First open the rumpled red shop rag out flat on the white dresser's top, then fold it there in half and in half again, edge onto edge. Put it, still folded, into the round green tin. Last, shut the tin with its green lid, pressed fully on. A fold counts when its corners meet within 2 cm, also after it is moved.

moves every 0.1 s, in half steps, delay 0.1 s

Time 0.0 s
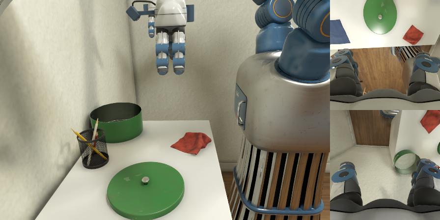C522 R491514496500600500492500400115t500428616i515570617m485570617e562435515 L502520374500600500508500600115t500572616i515429617m485429617e570430379

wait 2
Re497492500 Le494492500
R500502500e494484500 L500502500e490484498
Re492478499 Le487478498
Re490476501 Le486474499
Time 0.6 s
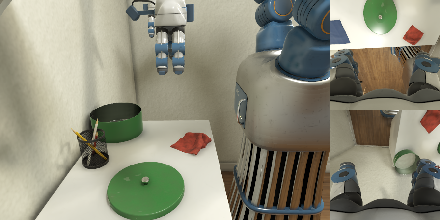C522 R491514496500600500492500400115t500428616i515570617m485570617e561433515 L502520374500600500508500600115t500572616i515429617m485429617e569428379

Re490474501 Le484472500
Re489474499 Le483474499
R501498502e490476501 Le485476498
Re492480499 L503498500e489480499
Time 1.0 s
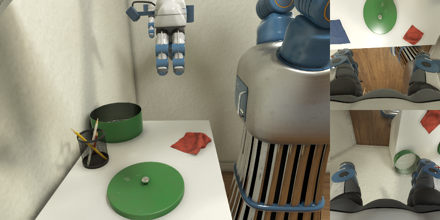C522 R491514496500600500492500400115t500428616i515570617m485570617e559427515 L502520374500600500508500600115t500572616i515429617m485429617e566423379

R502498499e494486500 Le493486498
R502498499
hold
L500498500
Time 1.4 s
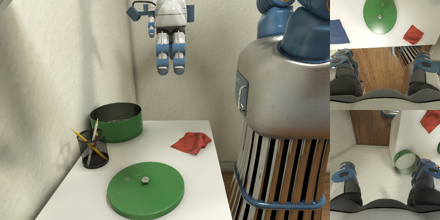C522 R491514496500600500492500400115t500428616i515570617m485570617e557424515 L502520374500600500508500600115t500572616i515429617m485429617e564420379

hold
hold
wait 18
L503514513502510499500t500499500i500501500m500501500
L507532529500522497500t500494500i500507500m500507500
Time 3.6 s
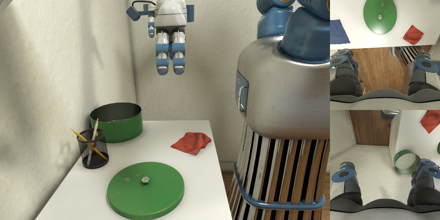C522 R491514496500600500492500400115t500428616i515570617m485570617e557424515 L502520374500600500508500600115t500572616i515429617m485429617e564420379

L509548540500532494500t500488500i500512500m500512500
L511556549502540493500t500488500i500511500m500511500
L512562553503542495500t500489499i500511499m500511499
L513564555503544495500t500489499i500511499m500511499
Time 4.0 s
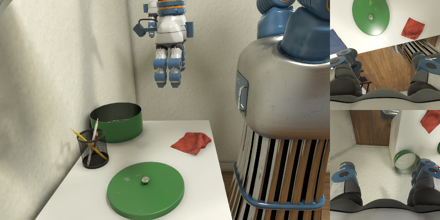C522 R491514496500600500492500400115t500428616i515570617m485570617e557424515 L503530382504600500531498595101t500563616i515439618m485439618e558423380

L515564556505544493500t500489500i500511500m500511500
L512564556506544495500t500488498i500512498m500512498
L512566556506544495500t500488496i500512496m500512496
L512566556506544495500t500488494i500512494m500512494
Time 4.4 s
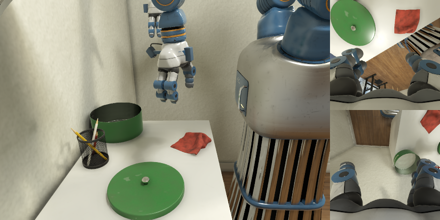C522 R491514496500600500492500400115t500428616i515570617m485570617e557424515 L506544395509600502561493579077t500551616i515451617m485451617e548429383

L513564555506544495500t500495499i500502500m500502500
L513564555508544493500t500493498i500506499m500506499
L512564556509544495500t500497497i500504497m500504497
L513564555509542495500t500497499i500503499m500503499
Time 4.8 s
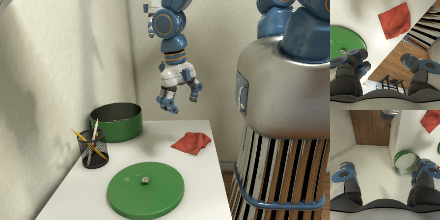C522 R491514496500600500492500400115t500428616i515570617m485570617e557424515 L509559407515599502583487554059t500541612i515459614m485459614e537439387

L512558550507540496500t500493497i500506498m500506498
L510550545507534496500t500499498i500501498m500501498
L508540536507526496500t500497499i500503499m500503499
L506528524504520499500t500502499i500499499m500499499
